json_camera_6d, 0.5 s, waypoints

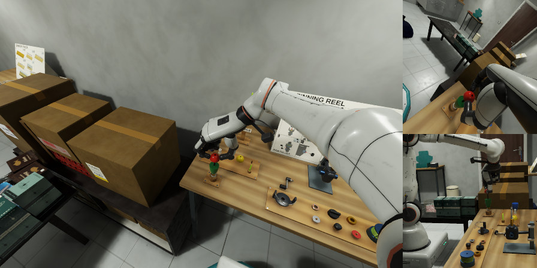R 49 91 612, -3 75 66, -100 -8 5, 16, tips 24 40 155, 25 91 156, 9 63 92, -14 60 82, -31 59 74. Camera 607, 0 -75 -66
{"arm": {"position": [0.049, 0.091, 0.612], "rotation": [-0.093, 0.658, -0.748, -0.995, -0.082, 0.052], "gripper": 0.016, "thumb": [0.024, 0.040, 0.155], "index": [0.025, 0.091, 0.156], "middle": [0.009, 0.063, 0.092], "ring": [-0.014, 0.060, 0.082], "little": [-0.031, 0.059, 0.074]}}

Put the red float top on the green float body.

{"arm": {"position": [0.049, 0.101, 0.621], "rotation": [-0.093, 0.658, -0.747, -0.995, -0.081, 0.052], "gripper": 0.001, "thumb": [0.025, 0.044, 0.153], "index": [0.025, 0.088, 0.155], "middle": [0.009, 0.063, 0.092], "ring": [-0.014, 0.059, 0.082], "little": [-0.030, 0.059, 0.074]}}
